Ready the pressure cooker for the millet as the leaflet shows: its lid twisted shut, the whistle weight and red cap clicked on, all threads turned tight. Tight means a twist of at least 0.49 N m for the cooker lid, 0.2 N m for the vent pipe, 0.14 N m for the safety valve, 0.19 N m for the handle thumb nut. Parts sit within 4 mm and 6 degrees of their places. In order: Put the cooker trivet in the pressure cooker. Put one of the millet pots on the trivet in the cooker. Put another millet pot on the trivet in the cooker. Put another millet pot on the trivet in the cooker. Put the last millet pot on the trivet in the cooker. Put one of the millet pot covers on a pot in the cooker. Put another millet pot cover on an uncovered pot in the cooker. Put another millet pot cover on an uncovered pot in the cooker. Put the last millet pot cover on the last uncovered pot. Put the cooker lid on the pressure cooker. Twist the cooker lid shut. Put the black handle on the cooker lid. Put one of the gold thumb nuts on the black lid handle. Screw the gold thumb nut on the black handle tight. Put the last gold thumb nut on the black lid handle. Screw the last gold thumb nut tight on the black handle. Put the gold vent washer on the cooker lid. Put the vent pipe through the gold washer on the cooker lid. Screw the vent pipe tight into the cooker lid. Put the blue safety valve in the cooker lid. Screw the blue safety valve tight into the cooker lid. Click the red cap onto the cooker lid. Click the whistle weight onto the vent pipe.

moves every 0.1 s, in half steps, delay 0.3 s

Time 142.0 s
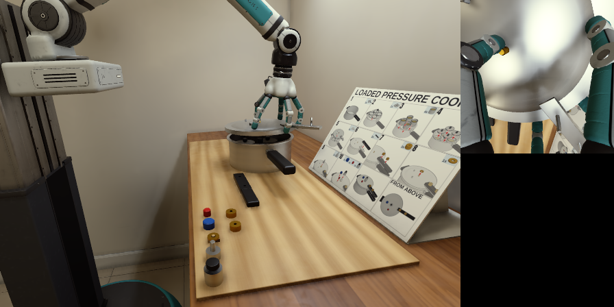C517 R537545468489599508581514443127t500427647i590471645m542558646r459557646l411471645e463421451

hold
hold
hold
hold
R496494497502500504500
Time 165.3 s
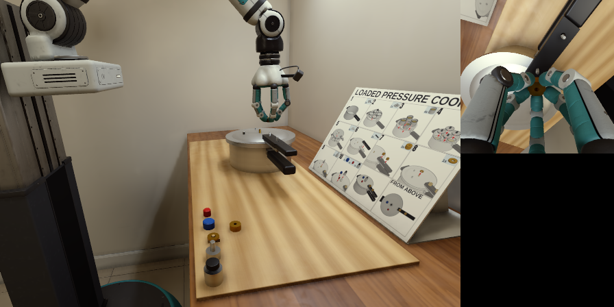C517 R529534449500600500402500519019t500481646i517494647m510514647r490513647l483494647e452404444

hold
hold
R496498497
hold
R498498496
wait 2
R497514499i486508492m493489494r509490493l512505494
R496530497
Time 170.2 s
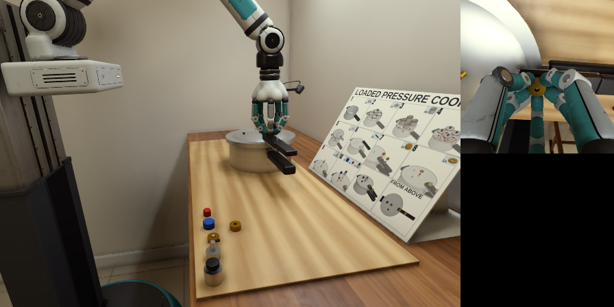C517 R529545449500600500421500438019t500482646i517495647m510515647r490514647l483495647e456410444

R497500499500492500500i501500500m500501500r500501500l500500499
R497498499500472500500m500501500r499501500l499500500
R498496496500446500500t500499499i501500499m500501499
R498496496500416500500i501500499m501501499r499501499l498500499
R497498499500400500500t500495499i505498499m503504499r497504499l495498499
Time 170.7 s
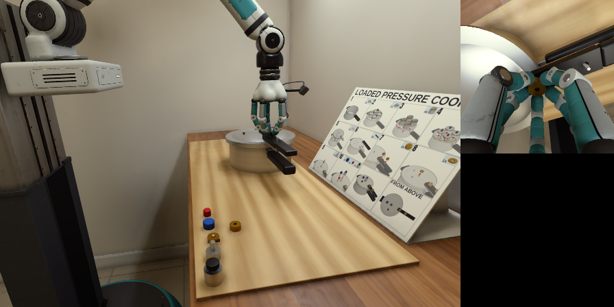C517 R529545449500600500409500459023t500480647i519495647m511516648r489515648l482494647e456410444

R497498499500396500500t500495501i504498500m504504500r497505500l495498499
R499498498502394499500t500497501m503503500r498504500l496499500
R499498498502394499500t500500501l499500500
R499498498500394500500
R497498499500394500500
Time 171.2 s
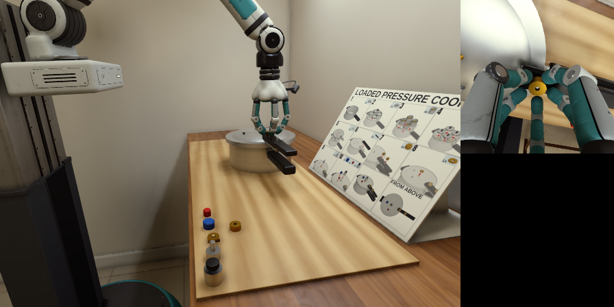C517 R529545449500600500473500404033t500475647i523493646m514520647r486519647l477493646e456410444

R497498499500396500500
R497498499500396500500
R499498498500394500500
R499498498500394500500
R499498498500394500500
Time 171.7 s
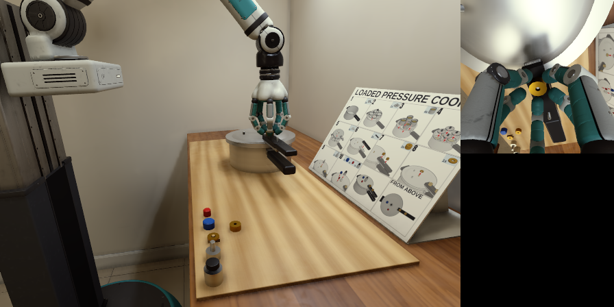C517 R528545449500600500564500423033t500476647i523493647m514520647r486520647l477493646e456410444

R497498499500394500500
R497498499500394500500
R497498499500396500500
R499498498500396500500
R499498498500394500500
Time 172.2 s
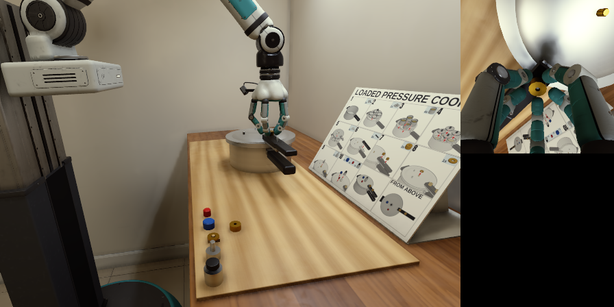C517 R528544449500600500599500510033t500476647i523493647m514520647r486520647l477493646e456410444

R499498498500394500500
R497498499500394500500
R497498499500394500500
R497498499500396500500
R499498498500396500500
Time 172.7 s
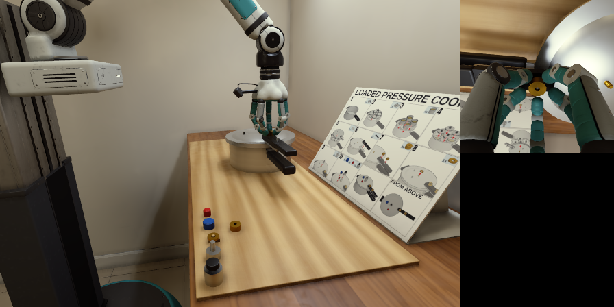C517 R529544449500600500548500588033t500476647i523493647m514520647r486520647l477493646e456410444

R499500498500394500500
R496500497500394500500
R496498497500394500500
R497496499500394500500
R499498498500396500500
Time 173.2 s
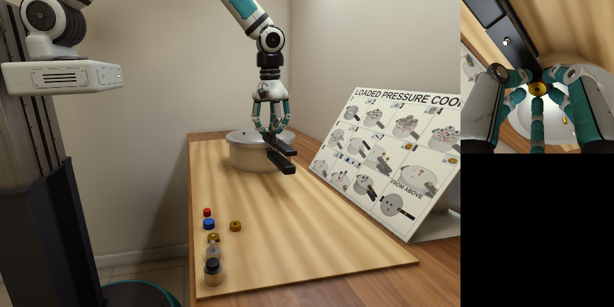C517 R528545449500600500446500584033t500476647i523493647m514520647r486520647l477493646e456410444

R499500498502412499500
R499502498502438499500t500501500m500499500r500499500
R497502499500464500500t500504500i496501500m498496500r502496500l503501500
R497500499500480500500t500505500i495501500m497495500r503495500l504501500
R497498499500490500500t500505500m497495500l504501500
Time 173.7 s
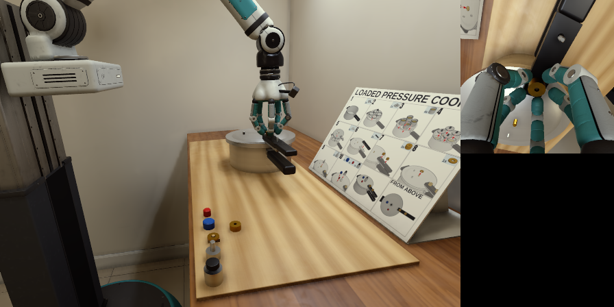C517 R529545449500600500404500527032t500476647i523493647m514520647r486520647l477493646e456410444

Rt500505500i495502500m497496500r503496500l505501500
Rt500501500l505501500
Rt500504498i496501498m497496497r503496497l504501498
Rt500507496i492502495m494492494r506492494l508502495
R497498499500528500500t500510495i489503493m492490493r508490493l511503493
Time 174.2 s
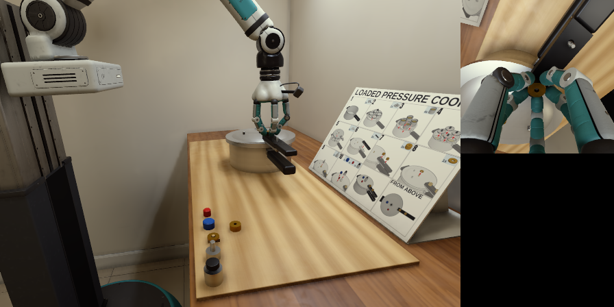C517 R529545449500600500402500517022t500481647i518494647m511515647r489515647l481494647e457410444

R499498498500570500500t500509495
R499496498499598498500i490504494m493491494r506491494
R499496498499606498500
R499496498500606500500r506490494
R499496498502608499500
R498496496502608499500
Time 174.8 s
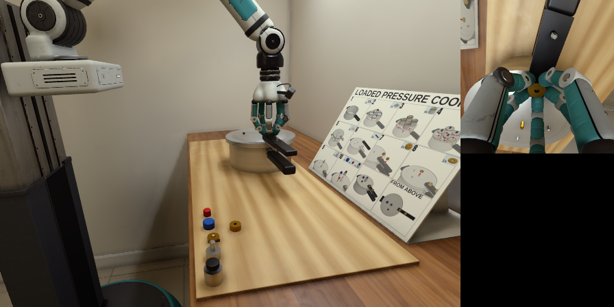C517 R529545449500600500424500565019t500482646i516494646m510514646r490514646l482495646e456410444

R498496496500608500500
R499496498500606500500
R499496498500606500500
R498496496500608500500
R498496496500608500500
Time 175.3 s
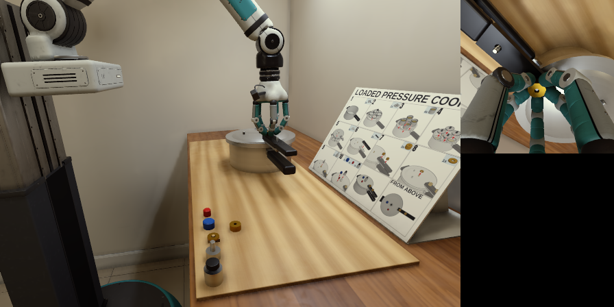C517 R529545449500600500512500599020t500482646i517494646m510514646r490514646l482495646e457410444

R496496497500608500500
R496496497500606500500
R496496497500606500500
R496496497500608500500l510501495
R496496497500608500500
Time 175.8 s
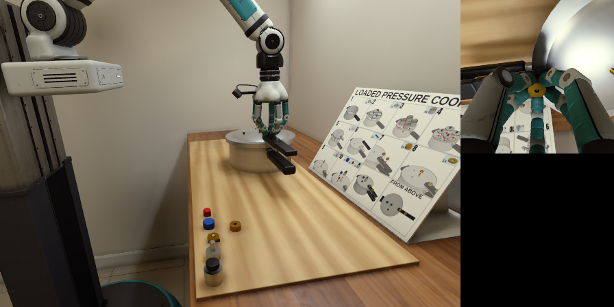C517 R529545449500600500589500545020t500482646i517494646m511514646r490515646l482495646e457410444

R496496497500608500500
R496496497500608500500
R496496497502606499500
R496496497502606499500
R496496497500608500500
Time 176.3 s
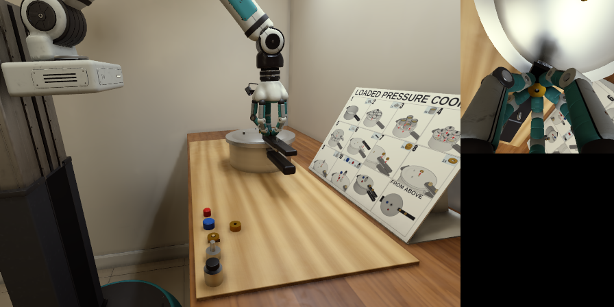C517 R529545449500600500587500450020t500482646i517494646m511514646r490514646l482495646e457410444

R496496497500608500500
R496496497500606500500i490505495r505490495l510501495
R497496499500606500500
R497496499500608500500
R497496499500608500500
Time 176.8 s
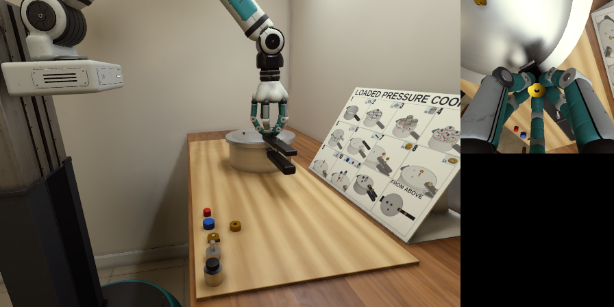C517 R529545449500600500507500400020t500482646i517494646m511514646r490514646l482494646e457410444

R497496499502608499500
R497496499502608499500
R497494499500592500500t500506497i494503496m496494496r504494496l507501497
R497496499500548500500t500501499i498501499m499499499r501499499l502500499
R497496499500506500500t500499500i501500500m500501500r500501500l499500500
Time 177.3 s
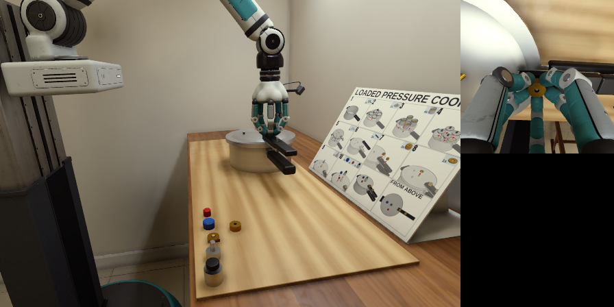C517 R529545449500600500420500440020t500482646i517495646m510514646r489514646l482494646e457410444

R497494499500480500500m500501500r499500500
R497494499500458500500i501500500m500501500r499501500
R497496499500428500500t500499500m501501500l499500500
R499498498500406500500t500496500i503499500m502503500r498503500l496499500
R499498498500396500500i503498500m502502500
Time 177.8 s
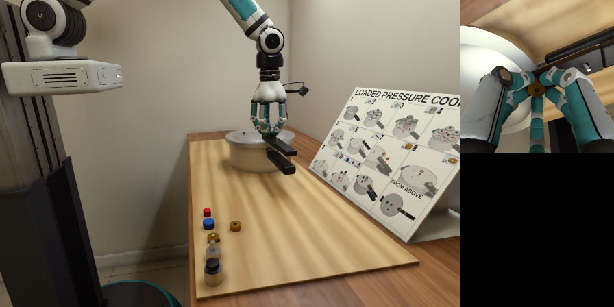C517 R529545449500600500409500458023t500480647i519494647m511516647r488515647l481494646e456410444

R497498499500394500500m502502500l498499500
R497498499500394500500i502499500r499502500
R497498499500396500500m501501500
R499498498500396500500m501501500
R498498496500394500500l499500501
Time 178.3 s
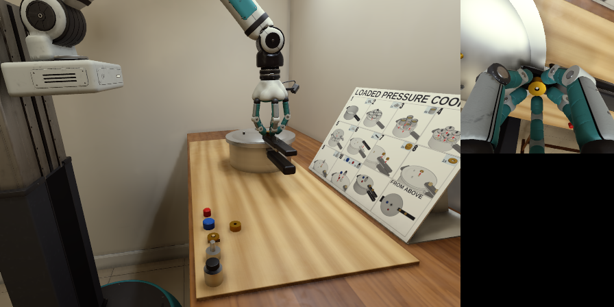C517 R528545449500600500475500403030t500476647i522493647m513518647r486518647l478493646e456410444

R498498496500394500500
R497498499500394500500
R497498499500394500500
R497498499500396500500
R499498498500396500500
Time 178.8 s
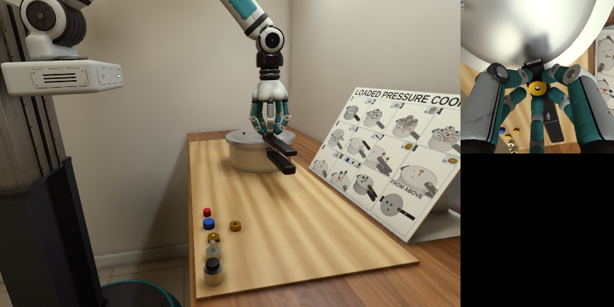C517 R529545449500600500566500425032t500476647i522493647m514519647r486519647l477493647e456410444

R499498498500394500500
R499500498500394500500
R497500499500394500500
R497498499500394500500
R497496499500394500500
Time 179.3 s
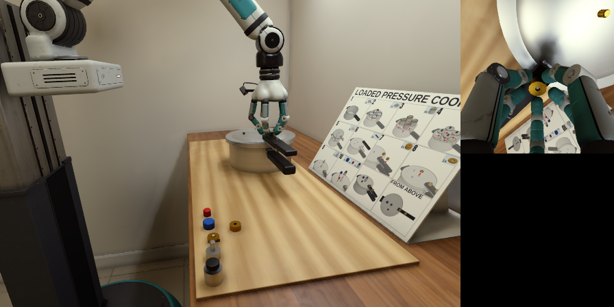C517 R529545449500600500598500521032t500476647i522493647m514519647r486519647l477493647e456410444

R499498498500396500500
R499498498500396500500
R497498499500394500500
R497498499500394500500
R497498499500394500500
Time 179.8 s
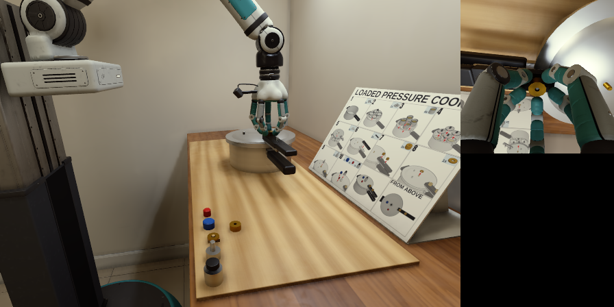C517 R529545449500600500547500589032t500476647i523493647m514519647r486519647l477493647e456410444

R499498498500394500500
R499498498499394498500
R497498499499396498500
R497498499500396500500
R497500499500402500500
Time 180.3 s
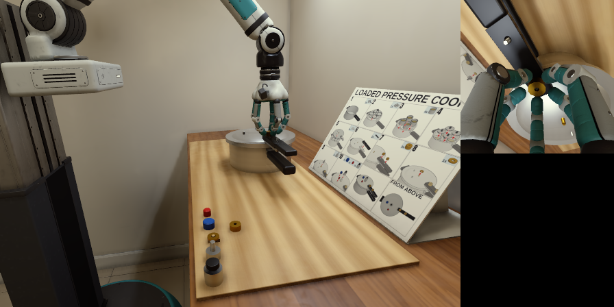C517 R529545449500600500453500588032t500476647i523493647m514519647r486519647l477493647e456410444

R498502496500428500500
R498502496500454500500t500503500i498501500m498498500r502498500l503501500
R499500498500474500500t500506500i495502500m497496500r503496500l506502500
R497498499500486500500r503496500
Rt500505500i495502500m497496500r503496500l506502500
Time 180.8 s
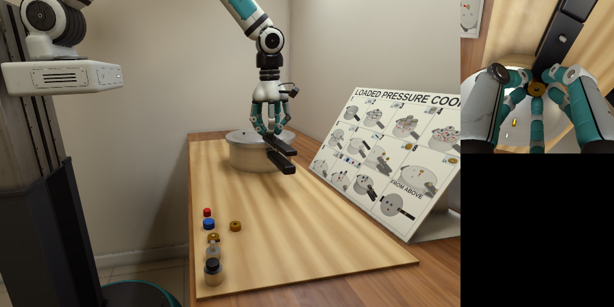C517 R529545449500600500404500527032t500476647i522493647m514519647r486519647l477493647e457410444

Rt500503498i497501498m498497498r502497498l505501497
Rt500506497i493502496m496494496r505494496l509503495
Rt500506496i492502495m495493495r505493495l510503494
R497498499500514500500i493502496m496494496l509503495
R497496499500552500500i494502497m496495497
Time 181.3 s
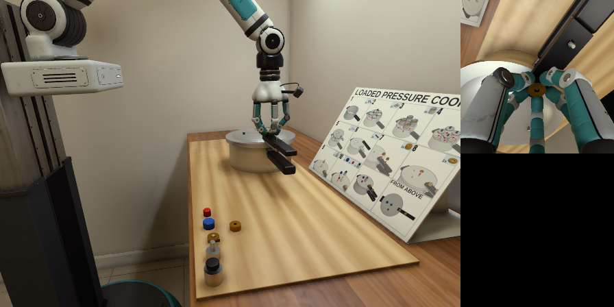C517 R529545449500600500402500517022t500481647i518494647m511515647r489515647l482494647e457410444

R499496498502588499500
R499496498502604499500t500506497l509502495
R497496499500608500500t500507496i492504495m494493495r505492495l511502494
R497496499500608500500t500508496i490504495m493492495r505491495l512503494
R498496496500606500500
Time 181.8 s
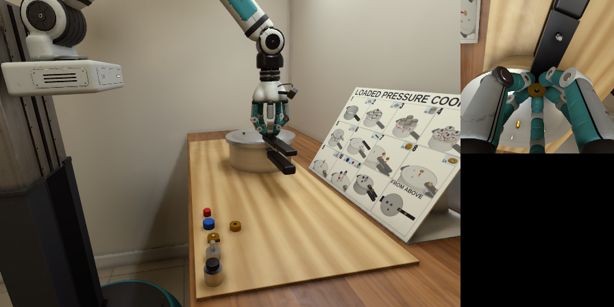C517 R529546449500600500419500558020t500482646i517494646m511514646r490515646l482495647e457410444

R498496496500606500500i491504495
R499496498500608500500l513502493
R497496499500608500500
R497496499500608500500
R498496496500608500500
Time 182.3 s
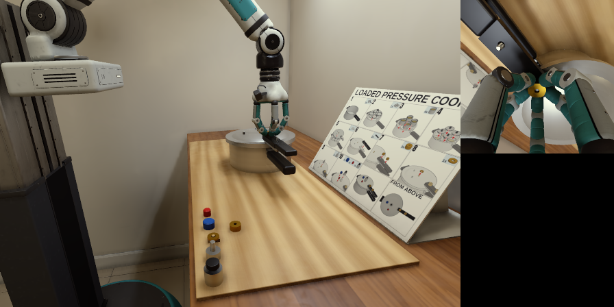C517 R529546449500600500513500599020t500482646i517495646m511515646r490515646l482495646e457410444

R498496496500606500500
R496496497500606500500
R496496497500608500500
R496496497500608500500
R496496497500608500500r505490494l512502494
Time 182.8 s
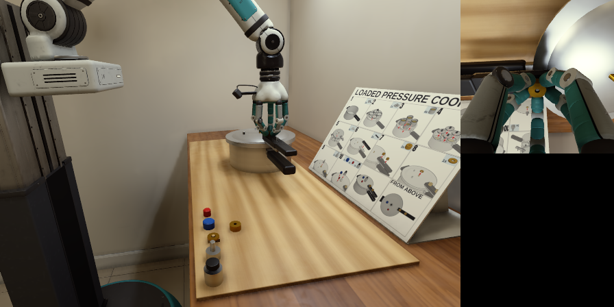C517 R529546449500600500585500552020t500482646i517495646m511515646r490515646l483495646e457410444

R496496497500608500500
R496496497500606500500
R496496497500606500500
R496496497500608500500
R496496497502608499500
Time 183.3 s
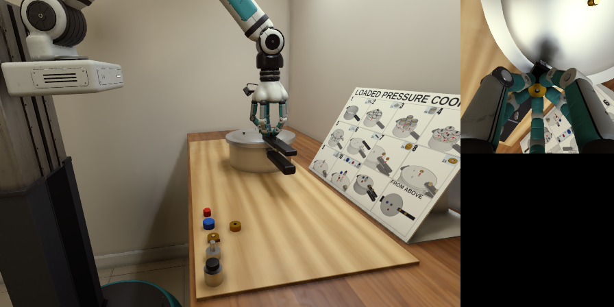C517 R529546449500600500590500457020t500482646i517495646m511515646r490515646l483494646e457410444

R496496497502608499500
R496494497500608500500
R497494499500606500500
R497496499500606500500
R496494497500608500500
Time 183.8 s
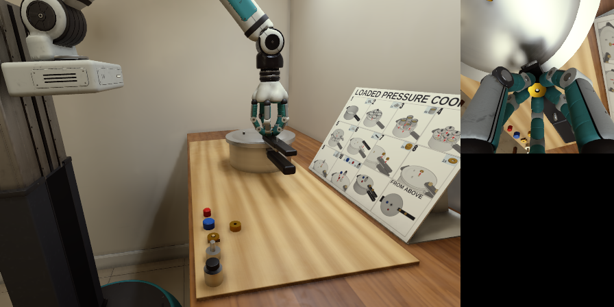C517 R529546449500600500514500401020t500482646i517494646m511514646r490514646l483494646e457410444

R497494499500608500500
R497496499500608500500
R497494499500604500500t500507497i492503496m495493496r504492496l510503495
R497494499500568500500t500503499i497501498m498497498r502497498l504501498
R497494499500522500500t500499500i501500500m500501500r500501500l500499500
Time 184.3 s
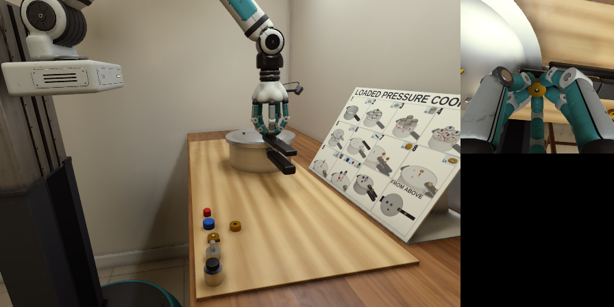C517 R529546449500600500425500433020t500482646i517494646m511514646r490514646l483494646e457410444

R497494499500486500500m500501500
R499494498500468500500m500501500r499501500l499500500
R499496498500440500500t500499500i501500500
R499498498500414500500t500498500i502499500m502502500r498502500l497500500
R496498497500398500500t500497500i503499500r498502500
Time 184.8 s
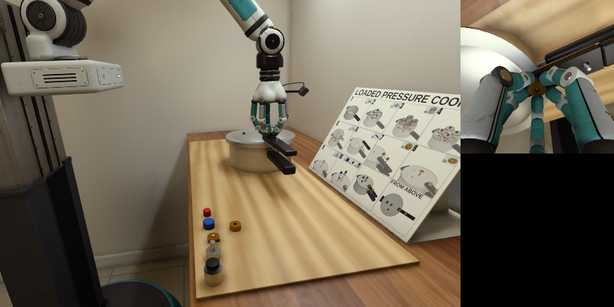C517 R528545449500600500408500460023t500480647i519494646m511516646r489515646l482493647e456410444

R496498497500394500500r499502500
R497498499500394500500m501502500r499502500l498499500
R499500498500396500500t500499500
R499500498500396500500i501500500
R499498498500394500500
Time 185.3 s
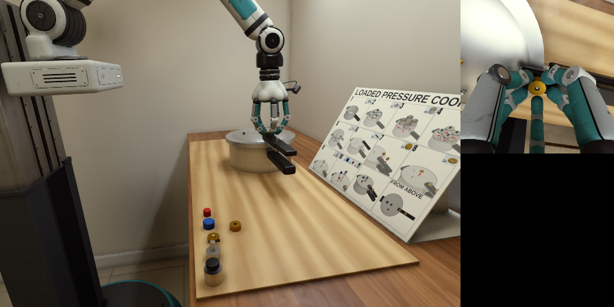C517 R528545449500600500468500405029t500477647i521493646m513518646r487518646l479493647e456410444

R497498499500394500500
R497498499501394502500
R497498499501394502500
R499498498500394500500
R499498498500396500500
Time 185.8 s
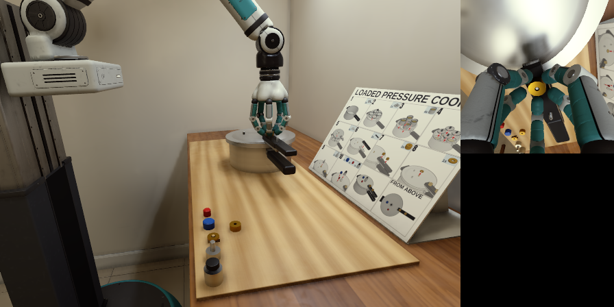C517 R528545449500600500560499420031t500476647i522493646m513519646r487519646l478493647e456410444

R497498499500396500500
R497498499500394500500
R497498499500394500500
R499498498500394500500
R499498498500394500500
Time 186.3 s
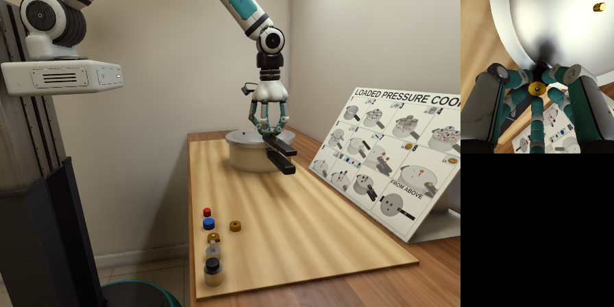C517 R529545449500600500600500504031t500476647i522493646m513519646r487519646l478493647e456410444

R496498497500396500500
R496498497500396500500
R497498499500394500500
R499498498500394500500
R499498498500394500500
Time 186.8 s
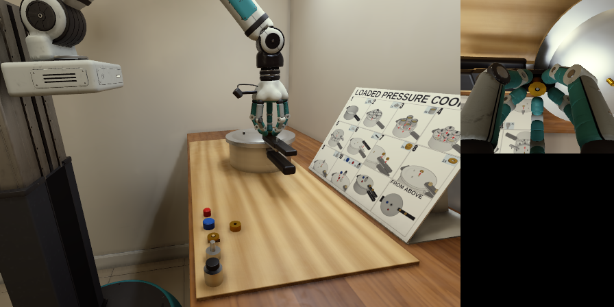C517 R528545449500600500553500585031t500476647i522493646m513519646r487519646l478492647e456410444

R499498498500394500500
R497498499500394500500
R497498499500396500500
R497498499500396500500
R497498499500396500500
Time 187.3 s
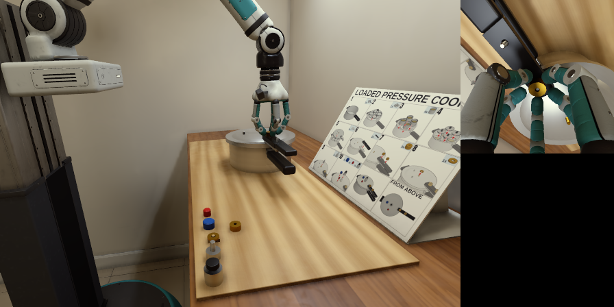C517 R529545449500600500460500591031t500476647i522493646m513519646r487519646l478492647e456410444

R497500499500416500500
R499502498500444500500t500501500l502501500
R499502498502468499500t500505500i497501501m498497501r502497501l505502500
R499498498502482499500i496501501l505502500
R497498499500492500500t500505500i496501500m497496500r502496500l505502499
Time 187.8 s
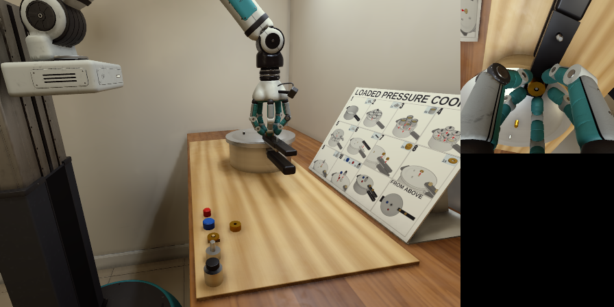C517 R528545449500600500404500529031t500476647i522493646m513519646r487519646l478493647e457410444

R497498499i497501499l502501499
Rt500503498i495501497m497496497r503496497l506502497
Rt500505497i493502496m496494496r504494496l508503496
R496498497500502500500t500506496i493502496m495493495r505494496l509503495
R497496499500536500500m496494496r504495497
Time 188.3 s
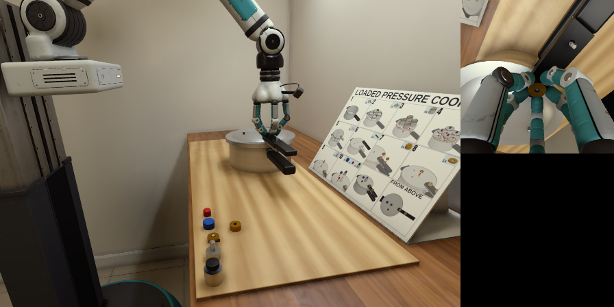C517 R529546449500600500402500517022t500481647i518494646m511515646r489515646l482494647e457410444

R497496499500578500500r504494497l510503495
R496496497500602500500t500507497i492504496m495493496r504493496l511503495
R496496497500606500500t500508496i491504495m493492495r505492495l512503494
R496496497500606500500
R497496499500608500500m494492495
R497496499500608500500r505492495
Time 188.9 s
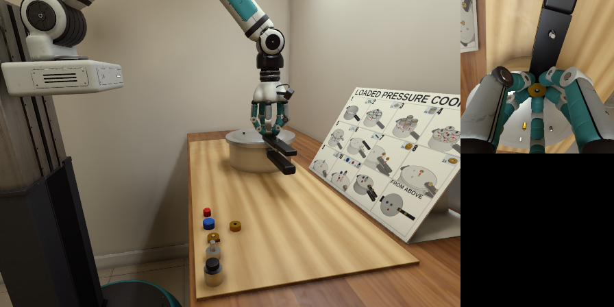C517 R529546449500600500426500568020t500482646i517494645m511514646r490515646l482495647e457410444

R496496497500608500500
R496496497500606500500
R498496496500606500500
R499496498500608500500r505491495l513502493
R497496499500608500500
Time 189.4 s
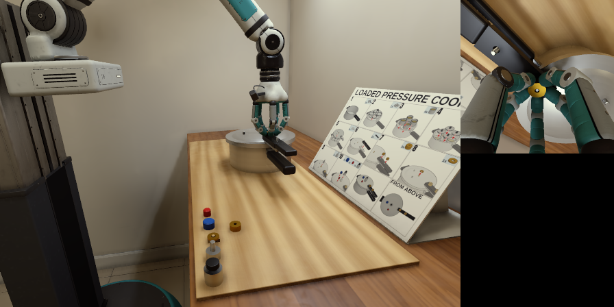C517 R529546449500600500516500599020t500482646i517494645m510515646r489515646l482495647e457410444

R497496499500608500500
R496496497500608500500
R496496497500606500500
R497496499500606500500
R497496499500608500500
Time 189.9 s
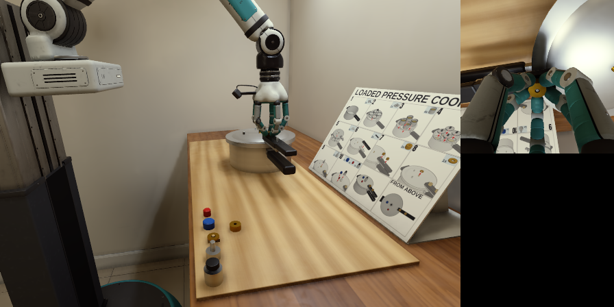C517 R529546449500600500591500541020t500482646i517494645m511515646r490515646l483495646e457410444

R496496497502608499500
R498496496502608499500
R499496498500608500500
R497496499500606500500
R497496499500606500500i491505495r503491495l512502494
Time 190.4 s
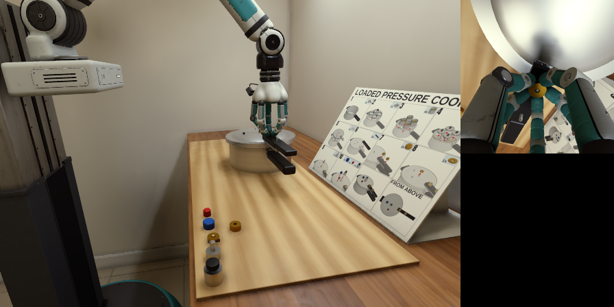C517 R529546449500600500585500447020t500482646i517494645m511515646r490515646l483495646e457410444

R499496498500608500500
R499496498500608500500
R496494497500608500500
R496494497500608500500
R497496499500606500500
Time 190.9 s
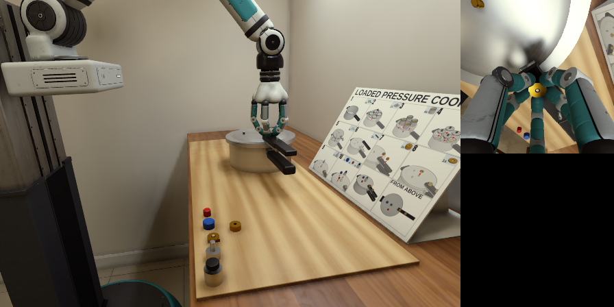C517 R529546449500600500503500400020t500482646i517495645m511515646r489514645l483494646e457410444

R497496499499606498500
R496494497499608498500
R498494496500586500500t500504498i495502498m497495498r502495498l507502497
Rt500501500i499500500m500499500r500499500l501500500
R497494499500498500500t500499500i501500500m500501500r500501500l500500499
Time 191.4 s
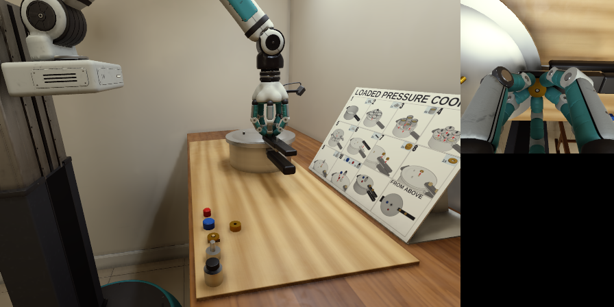C517 R529546449500600500413500451020t500482646i517495645m511515646r489514645l483494646e457410444

R497494499500474500500m501501500l500500499
R499494498500452500500t500500499i501500499r500501499l500500499
R499496498500424500500t500499499i501500499m501501499r499501499l499500499
R497498499500402500500t500497500i503499500m502502500r498503500l497499500
R497498499500394500500i502499500l497499500
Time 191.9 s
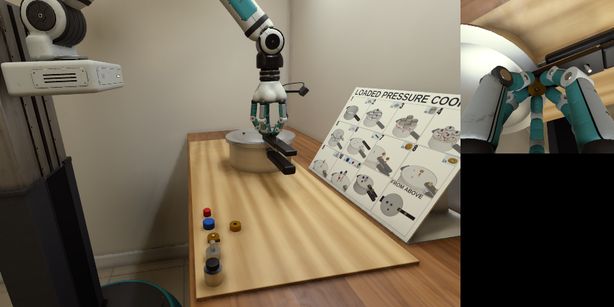C517 R529545449500600500410500455023t500480647i519494646m511516646r488515646l482493647e457410444

R498498496500394500500t500498500m501502500r499502500
R498498496500394500500t500499500i501499500m501501500r500501500l498500500
R497498499500394500500i501499501m501501500r500501501
R497498499500394500500i502499501
R497498499500394500500t500499500r499501501
